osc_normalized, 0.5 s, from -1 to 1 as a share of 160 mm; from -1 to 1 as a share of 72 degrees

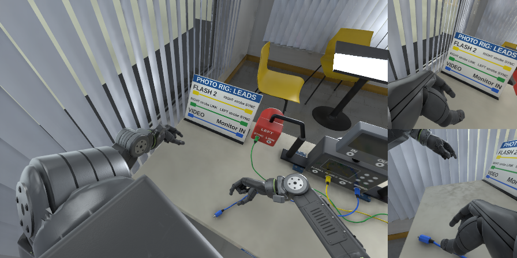R 370 102 61, -68 17 -71, 25 97 0, 16, tips 12 20 105, 13 60 105, 5 37 62, -8 33 56, -18 33 49. L 359 364 179, 56 -53 -64, -56 -81 17, 16, tips 13 -20 105, 13 -60 106, 5 -36 62, -8 -34 56, -18 -33 50. Base. Head 44 49. Camera 109 57 688, 47 45 -76, 69 -72 0

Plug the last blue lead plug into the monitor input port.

[-0.067, 0.012, -0.023, 0.000, 0.000, 0.000, 0.62, 0.000, 0.000, 0.000, 0.000, 0.000, 0.000, 0.000, 0.000, 0.000, 0.000, 0.000, 0.000, 0.000, 0.000, 0.000, -0.001, -0.002, 0.001, 0.000, 0.000, 0.000, 0.61, 0.000, 0.000, 0.000, 0.000, 0.000, 0.000, 0.000, 0.000, 0.000, 0.000, 0.000, 0.000, 0.000, 0.000, 0.000, 0.000, 0.000, 0.000, 0.000, 0.000]
